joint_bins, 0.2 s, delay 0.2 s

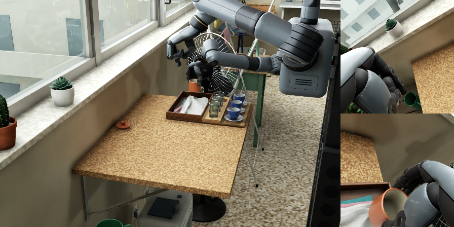R joints 12 44 -18 110 12 -89 68, 565 -363 121, 0 0 -100, 76 -65 0, 54, tips 17 11 123, 27 81 125, 6 82 125, -13 42 57. L joints 106 116 -84 122 -90 76 -134, 459 313 410, 1 0 -100, -96 -27 0, 0, tips 23 -44 81, 23 -47 124, 6 -44 75, -13 -40 67. Torso joints 791. Base. Camera 91 1617 794, 27 -88 -39, -96 -29 0

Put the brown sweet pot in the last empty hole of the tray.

104 130 139 148 127 127 129 103 128 128 128 128 128 128 128 128 128 128 128 128 128 128 128 128 128 128 128 0 128 128 128 128 128 128 128 128 128 128 128 128 128 128 128 128
